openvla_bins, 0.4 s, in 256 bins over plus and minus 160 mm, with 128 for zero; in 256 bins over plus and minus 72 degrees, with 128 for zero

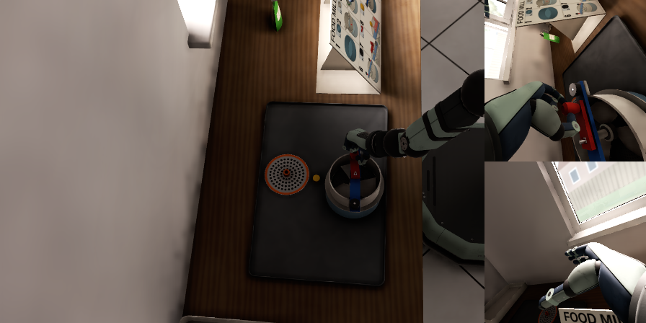R 228 -422 1615, -22 96 -19, -97 -19 13, 81, tips 13 -10 103, 18 89 104, 3 90 105, -11 90 102. L 287 -17 1659, -23 59 78, 47 76 -44, 11, tips 15 -22 91, 15 -54 92, 6 -38 53, -8 -36 47. Base. Camera 2463, -13 -41 -90

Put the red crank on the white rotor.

128 128 128 128 128 128 255 128 128 128 128 128 128 128 128 128 128 128 128 121 121 112 132 122 111 70 127 133 128 127 121 127 128 129 132 128 130 132 128 128 128
